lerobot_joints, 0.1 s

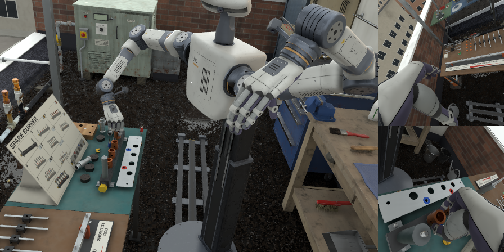R joints 55 77 -93 103 118 -48 -95, 352 -329 945, 1 0 -100, -12 99 0, 15, tips 15 26 124, 15 68 125, 7 45 63, -10 42 56, -22 42 51. L joints 40 125 -14 94 125 -79 -5, 348 534 1495, 0 0 -100, -100 0 0, 96, tips 15 12 123, 21 -106 124, 4 -106 125, -13 -107 122, -28 -104 102. Torso joints 880. Base. Camera 799 984 1832, -47 -72 -52, -87 49 10
{"right_j1.pos": 54.7, "right_j2.pos": 77.4, "right_j3.pos": -93.0, "right_j4.pos": 103.3, "right_j5.pos": 117.7, "right_j6.pos": -48.5, "right_j7.pos": -94.6, "right_grip.pos": 16, "right_thumb_x.pos": 15.1, "right_thumb_y.pos": 26.4, "right_thumb_z.pos": 124.1, "right_index_x.pos": 15.0, "right_index_y.pos": 68.0, "right_index_z.pos": 125.0, "right_middle_x.pos": 6.5, "right_middle_y.pos": 44.8, "right_middle_z.pos": 63.1, "right_ring_x.pos": -10.4, "right_ring_y.pos": 42.3, "right_ring_z.pos": 56.3, "right_little_x.pos": -22.1, "right_little_y.pos": 42.0, "right_little_z.pos": 51.2, "left_j1.pos": 39.5, "left_j2.pos": 125.0, "left_j3.pos": -13.8, "left_j4.pos": 93.7, "left_j5.pos": 124.9, "left_j6.pos": -79.1, "left_j7.pos": -4.9, "left_grip.pos": 100, "left_thumb_x.pos": 15.1, "left_thumb_y.pos": 12.0, "left_thumb_z.pos": 123.1, "left_index_x.pos": 21.1, "left_index_y.pos": -105.7, "left_index_z.pos": 124.2, "left_middle_x.pos": 4.0, "left_middle_y.pos": -106.2, "left_middle_z.pos": 125.3, "left_ring_x.pos": -12.6, "left_ring_y.pos": -106.9, "left_ring_z.pos": 121.5, "left_little_x.pos": -28.2, "left_little_y.pos": -104.4, "left_little_z.pos": 102.2, "t1.pos": 879.8, "forward.pos": 0.0, "left.pos": 0.0, "turn_left.pos": 0.0}

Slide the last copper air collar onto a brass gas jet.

{"right_j1.pos": 54.1, "right_j2.pos": 76.9, "right_j3.pos": -93.0, "right_j4.pos": 102.7, "right_j5.pos": 117.8, "right_j6.pos": -48.0, "right_j7.pos": -95.1, "right_grip.pos": 0, "right_thumb_x.pos": 16.0, "right_thumb_y.pos": 38.5, "right_thumb_z.pos": 121.3, "right_index_x.pos": 16.8, "right_index_y.pos": 55.1, "right_index_z.pos": 121.9, "right_middle_x.pos": 6.6, "right_middle_y.pos": 44.9, "right_middle_z.pos": 63.1, "right_ring_x.pos": -10.2, "right_ring_y.pos": 42.1, "right_ring_z.pos": 56.3, "right_little_x.pos": -21.7, "right_little_y.pos": 42.0, "right_little_z.pos": 51.3, "left_j1.pos": 39.6, "left_j2.pos": 125.0, "left_j3.pos": -13.8, "left_j4.pos": 93.7, "left_j5.pos": 124.9, "left_j6.pos": -79.1, "left_j7.pos": -4.9, "left_grip.pos": 100, "left_thumb_x.pos": 15.0, "left_thumb_y.pos": 12.0, "left_thumb_z.pos": 123.1, "left_index_x.pos": 21.1, "left_index_y.pos": -105.7, "left_index_z.pos": 124.2, "left_middle_x.pos": 4.0, "left_middle_y.pos": -106.2, "left_middle_z.pos": 125.3, "left_ring_x.pos": -12.6, "left_ring_y.pos": -106.9, "left_ring_z.pos": 121.5, "left_little_x.pos": -28.2, "left_little_y.pos": -104.4, "left_little_z.pos": 102.2, "t1.pos": 879.8, "forward.pos": 0.1, "left.pos": 0.1, "turn_left.pos": 0.0}
